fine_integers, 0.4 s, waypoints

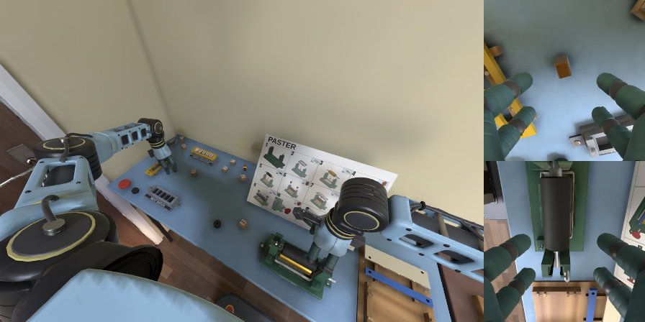R 345 -64 172, 0 1 -100, 100 1 0, 58, tips 19 -37 131, 19 37 131, -19 37 131, -19 -37 131. L 432 611 57, 0 0 -100, -34 -94 0, 57, tips 18 37 131, 19 -36 131, -19 -36 131, -19 36 131. Base. Camera 125 42 638, 62 33 -71, 48 -88 0
34544,-6422,17240,-22125,-22246,-124,5823,1867,-3726,13055,1857,3717,13121,-1857,3688,13126,-1857,-3705,13112,43215,61074,5709,-30914,5487,48,5663,1849,3659,13145,1857,-3624,13130,-1857,-3649,13105,-1857,3578,13124,0,0,0

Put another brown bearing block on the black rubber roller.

41660,-20642,17142,-22118,-22257,-44,5886,1867,-3818,13058,1857,3808,13114,-1857,3775,13121,-1857,-3781,13106,43220,60925,5754,-30895,5483,50,5697,1849,3682,13146,1857,-3606,13180,-1857,-3672,13178,-1857,3617,13126,-4,5,0
